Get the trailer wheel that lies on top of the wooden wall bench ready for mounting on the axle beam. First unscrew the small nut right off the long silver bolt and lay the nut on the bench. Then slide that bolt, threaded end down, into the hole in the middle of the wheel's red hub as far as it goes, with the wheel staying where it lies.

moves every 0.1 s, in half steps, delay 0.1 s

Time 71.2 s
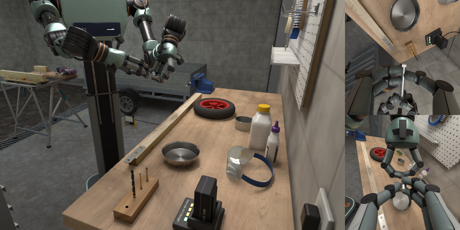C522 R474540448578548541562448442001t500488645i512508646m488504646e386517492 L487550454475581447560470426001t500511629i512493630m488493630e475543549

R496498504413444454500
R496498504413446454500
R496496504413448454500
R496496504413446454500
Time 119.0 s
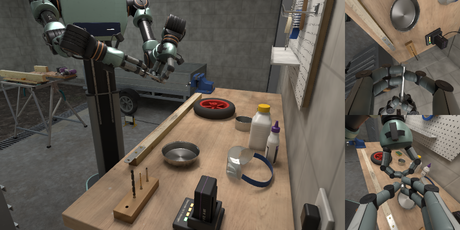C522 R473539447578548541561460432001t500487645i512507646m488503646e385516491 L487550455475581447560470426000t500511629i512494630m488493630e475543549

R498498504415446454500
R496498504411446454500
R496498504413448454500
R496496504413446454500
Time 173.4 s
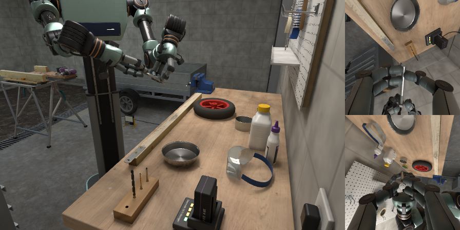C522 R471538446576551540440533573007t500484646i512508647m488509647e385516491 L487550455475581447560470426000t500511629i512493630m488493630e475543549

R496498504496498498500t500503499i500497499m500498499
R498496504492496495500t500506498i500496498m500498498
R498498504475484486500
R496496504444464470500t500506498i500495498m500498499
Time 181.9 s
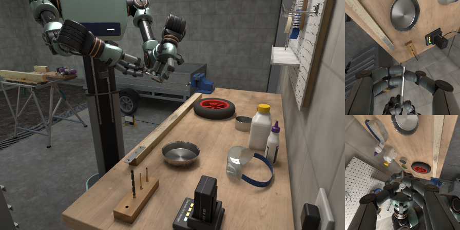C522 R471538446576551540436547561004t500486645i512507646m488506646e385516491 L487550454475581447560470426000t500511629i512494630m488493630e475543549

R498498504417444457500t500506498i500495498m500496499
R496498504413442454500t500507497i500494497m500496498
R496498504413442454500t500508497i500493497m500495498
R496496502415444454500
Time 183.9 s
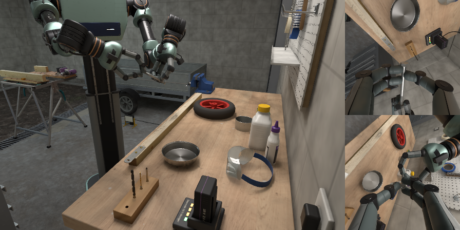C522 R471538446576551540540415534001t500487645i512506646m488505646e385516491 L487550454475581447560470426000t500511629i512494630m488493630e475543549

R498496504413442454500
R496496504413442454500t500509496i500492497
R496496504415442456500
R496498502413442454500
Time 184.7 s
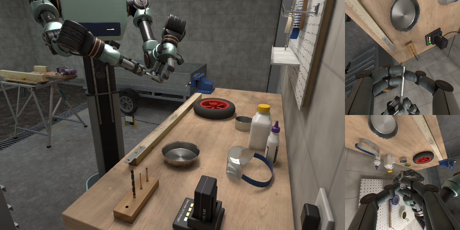C522 R471538446576551540453501588001t500487645i512506646m488505646e385516491 L487550454475581447560470426000t500511629i512494630m488493630e475543549

hold
hold
Rt500505498i500496498m500497499
R498496504502500500500t500499500i500499500m500499500
R498496504504502502500t500498500i500502500m500502500
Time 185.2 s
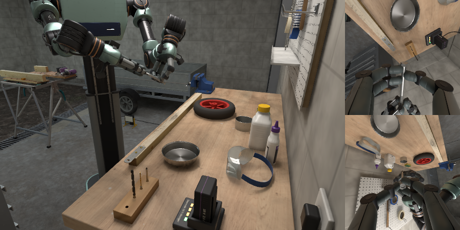C522 R471538446576551540453501588002t500486645i512506646m488505646e385516491 L487550454475581447560470426000t500511629i512493630m488493630e475543549

R496498504504502502500t500498500i500503500m500503500
R496498504508506505500t500497500i500504500m500504500
R498498504517512509500t500494500i500510500m500511500
R498498504543528521500m500512500
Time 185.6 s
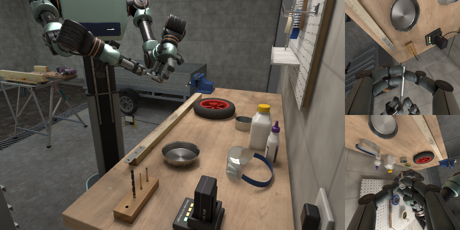C522 R471538446576551540458492590011t500482645i512511646m488510646e385517491 L487550454475581447560470426000t500511629i512493630m488493630e475543549

R498496502570546535500t500498500m500508501
R496498502583556543500t500501500
R496498504585558546500
R498498504587558546500
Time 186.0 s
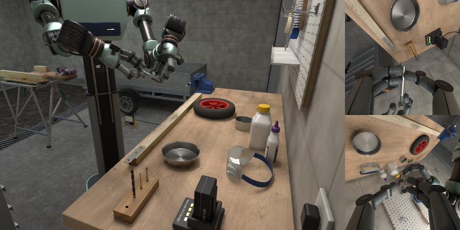C522 R471538446576551540504435576020t500481645i512517646m488518647e384517491 L487550454475581447560470426000t500511629i512493630m488493630e475543549

R498496504585558544500
R498496504587558544500
R498498504585556544500
R498498504587558544500
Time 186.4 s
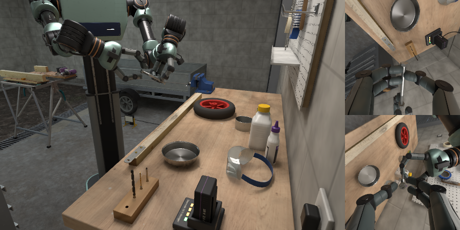C522 R471538446576551540551415511019t500481645i512517646m488518647e385517491 L487550455475581447560470426000t500511629i512493630m488493630e475543549

R496498504585558544500
R496498504585556544500
R498496504587558546500
R498496504587558546500
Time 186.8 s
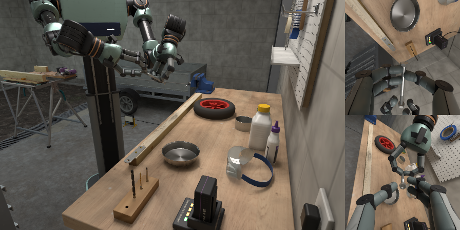C522 R471538446576551539563453439019t500481645i512517646m488518647e385517491 L487550454475581447560470426000t500511629i512493630m488493630e475543549

R498498504585558544500
R496498504585558544500
R496498504587558544500
R498498502585558544500
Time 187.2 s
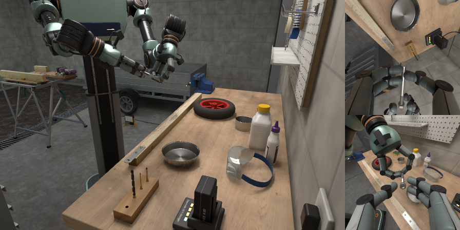C522 R471538446576551540532523408019t500481645i512517646m488518647e385517491 L487550454475581447560470426000t500511629i512493630m488493630e475543549

R498498502585556544500
R498496504585556544500 Lm500512492
R498496504585558544500
R498498504585558544500
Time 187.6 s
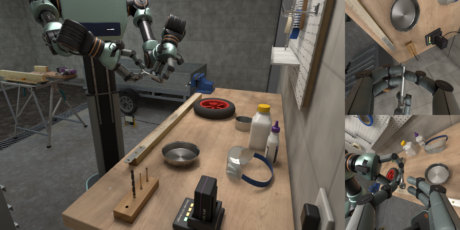C522 R471538446576551540480577440019t500481645i512517646m488518647e385517491 L487550454475581447560470426000t500511629i512493630m488493630e475543549

R496498504587558546500
R496496504585556546500
R498496504585558544500
R498498504585558544500
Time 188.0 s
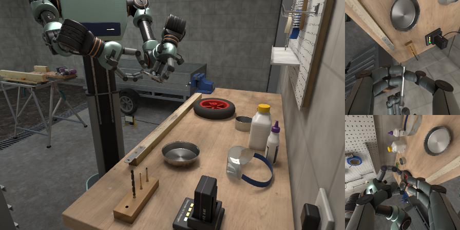C522 R471538446576551540440579513019t500481645i512517646m488518647e385517491 L487550454475581447560470426000t500511629i512493630m488493630e475543549

R498498504585558544500
R498498502585556544500
R496498504560540530500
R496496504525518514500
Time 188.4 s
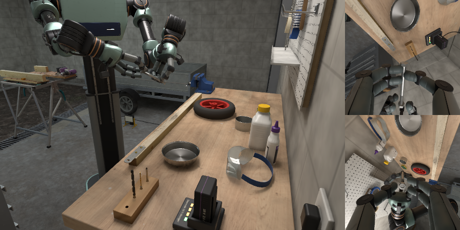C522 R471538446576551540439535571019t500481645i512517646m488518647e385517491 L487550454475581447560470426000t500511629i512493630m488493630e475543549

hold
hold
Rt500501500i500499500m500498500
R498498504498498498500t500504500i500495500m500495500
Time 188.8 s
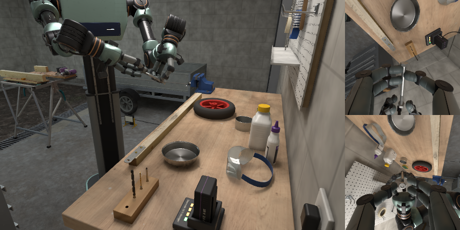C522 R471538446576551540440533573019t500481645i512517646m488517647e385517491 L487550454475581447560470426000t500511629i512493630m488493630e475543549

Rm500495500
R498498502498498500500t500504500i500495500m500495500
R496498502498498500500t500504500i500495500m500495500
R496498504498498498500t500499500i500495500m500495500
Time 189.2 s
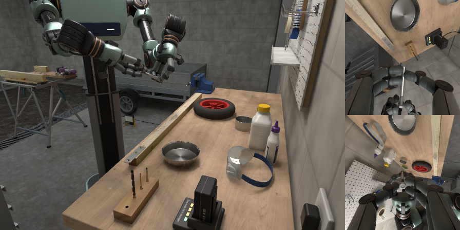C522 R471538446576551540439534572009t500485645i512512647m488512647e385516491 L487550454475581447560470426000t500511629i512494630m488493630e475543549

Ri500495500m500495500
R498498504496498498500i500495500m500494500
R498496504492496497500t500502500i500499500m500499500
R498496504486492493500t500506498i500498498m500498498
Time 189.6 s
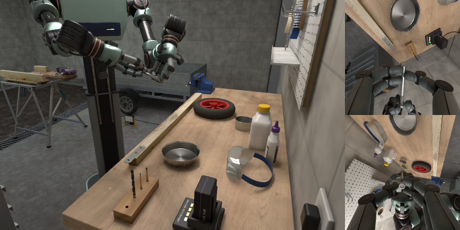C522 R471538446576551540438537570007t500483646i512508647m488507647e385516491 L487550454475581447560470426000t500511629i512493630m488493630e475543549

R498498504459472479500t500510496i500496497m500496497
R498498502430454463500t500510496i500494497m500494497
R498496502418446459500i500493497
R496498504415444456500t500508497i500492497
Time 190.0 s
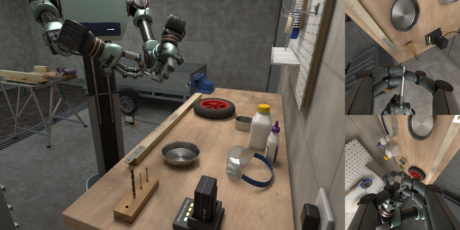C522 R471538446576551540437573526002t500488644i512508646m488505645e385516491 L487550454475581447560470426000t500511629i512494630m488493630e475543549

R496496504415444456500m500495498
R496496504419444457500
R496496504417444457500
R496498502415444456500
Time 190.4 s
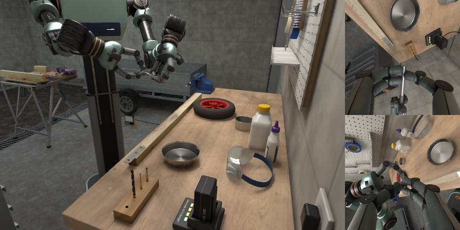C522 R471538446576551540469582452001t500488644i512507646m488505645e385516491 L487550454475581447560470426000t500511629i512493630m488493630e475543549

R496498504415444456500
R498496504417444457500
R498498504416444459500
R496498502417444457500
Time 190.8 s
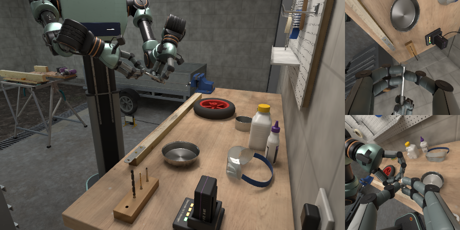C522 R471538446576552539521537410001t500488644i512507646m488505645e385517491 L487550454475581447560470426000t500511629i512493630m488493630e475543549

R496498504417444457500
R496496504417444457500
R496496504415442456500
R496496502417444457500
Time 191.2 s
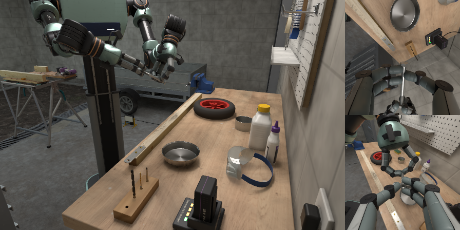C522 R470538446576551539559468426001t500488644i512507646m488505645e385517491 L487550454475581447560470426000t500511629i512493630m488493630e475543549

R498498502415444456500
R498498502415444456500
R496496504417444457500
R496496504415444456500
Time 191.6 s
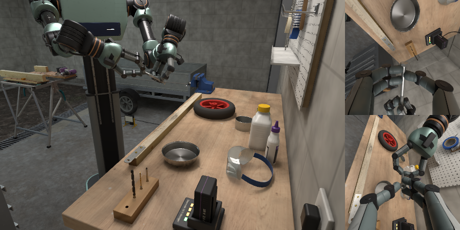C522 R471538446577551539558419492001t500488644i512507646m488505645e384517491 L487550454475581447560470426000t500511629i512493630m488493630e475543549

R496498504416444459500
R496498504416444459500
R496496502415442456500
R496496502417444457500
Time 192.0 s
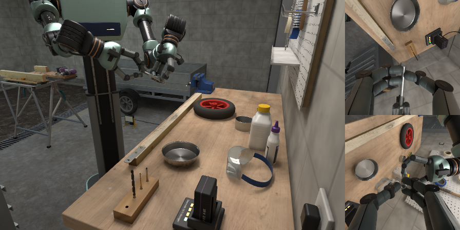C522 R470538446576551540519424562001t500488644i512507646m488505645e384517491 L487550455475581447560470426000t500511629i512494630m488493630e475543549

R496496504415444456500
R496498504415444456500
R498498504415444456500
R496496502424450461500
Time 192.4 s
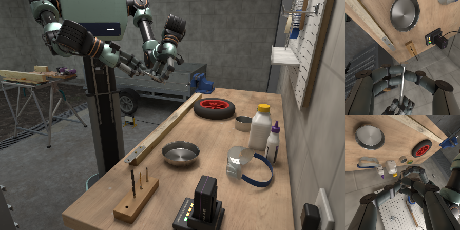C522 R470538446576551540467478592001t500488644i512507646m488505645e384517491 L487550455475581447560470426000t500511629i512494630m488493630e475543549

R496496504451468475500t500508497i500492497m500496499
R496498504481488491500
hold
Rt500505498i500495497m500498499
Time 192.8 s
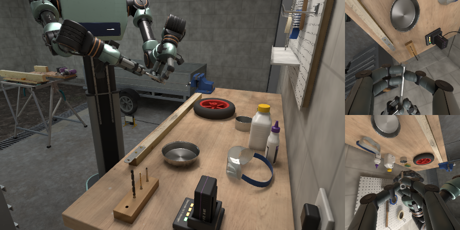C522 R470538446576551540452503588001t500487645i512506646m488505646e384517491 L487550454475581447560470426000t500511629i512494630m488493630e475543549

Rt500504498i500496498m500499499
R498496504502500500500t500501500i500499500m500499500
Rt500499500i500501500m500501500
R496498502504502502500t500498500i500502500m500502500
R496498502504504502500t500497500i500503500m500504500
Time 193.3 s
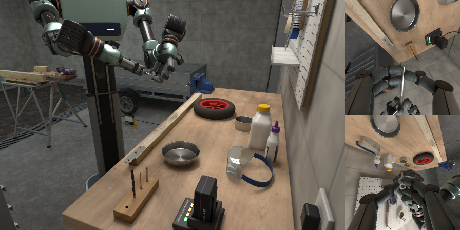C522 R470538446576551540453501588005t500485645i512508646m488506646e384516491 L487550455475581447560470426000t500511629i512494630m488493630e475543549

R498498504508506505500t500496500i500504500m500505500
R498498504517512509500t500495500i500509500m500512500
R498496504543530521500t500497500m500510500
R496496504570548537500t500500501m500507501
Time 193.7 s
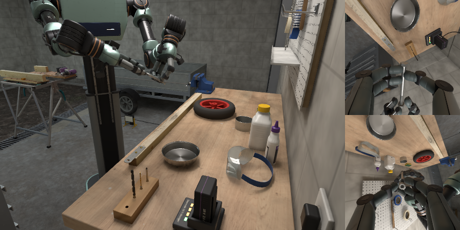C522 R470538446577551539465481592018t500480645i512515646m488515646e384517491 L487550454475581447560470426000t500511629i512493630m488493630e475543549

R496498504584554541500
R498498504585556544500t500501500
R498498502587558544500
R498496504587558544500
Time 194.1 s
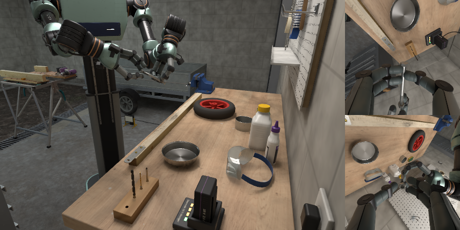C522 R470538446577551539517425564019t500482645i512518646m488518647e384517491 L487550454475581447560470426000t500511629i512493630m488493630e475543549

R496498504585556544500
R498498504587558546500
R498498504587558546500
R498498504585556544500
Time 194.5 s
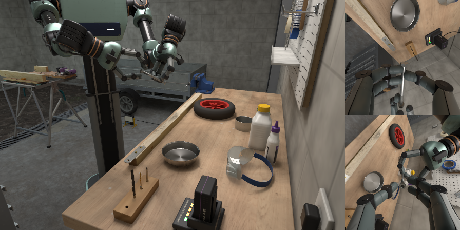C522 R470538446576551539558419493019t500481645i512518646m488518647e384517491 L487550454475581447560470426000t500511629i512493630m488493630e475543549

R498498504587558544500
R496496502583556543500
R496498504585556544500
R498498504587558544500
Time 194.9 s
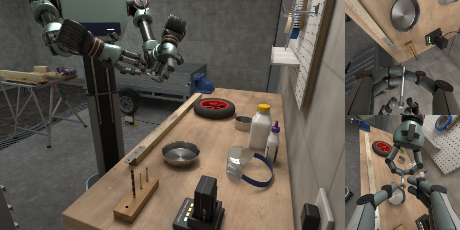C522 R470538446576551540559469426019t500481645i512518646m488518647e384517491 L487550454475581447560470426000t500511629i512493630m488493630e475543549

R498498504585558544500
R498496504585558546500
R498498504587558546500
R498498504587558544500
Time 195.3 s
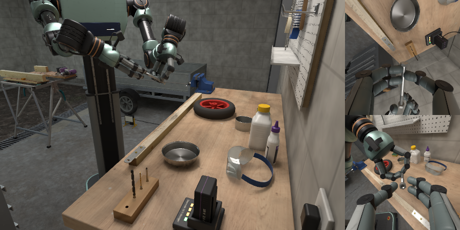C522 R470538446576552540520540410019t500481645i512518646m488518647e385517491 L487550454475581447560470426000t500511629i512493630m488493630e475543549

R496496502585558544500
R496496502585558544500
R498496504583556543500
R498498504585556544500
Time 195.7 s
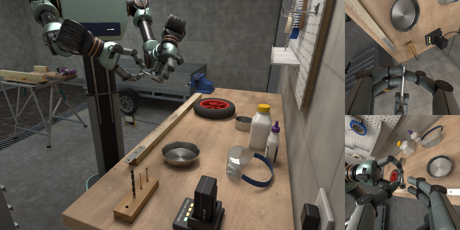C522 R470538446576551540467583456019t500481645i512518646m488518647e385517491 L487550454475581447560470426000t500511629i512493630m488493630e475543549

R498498504587558544500
R496498504587558544500
R496498504587558546500
R498498502585556546500
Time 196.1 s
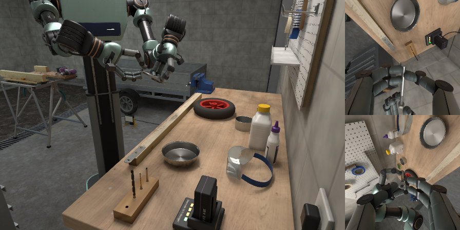C522 R470538446576551540436570531019t500481645i512518646m488518647e384517491 L487550454475581447560470426000t500511629i512493630m488493630e475543549

R498496504585558544500
R498496504560540530500
R498498504525516514500
hold
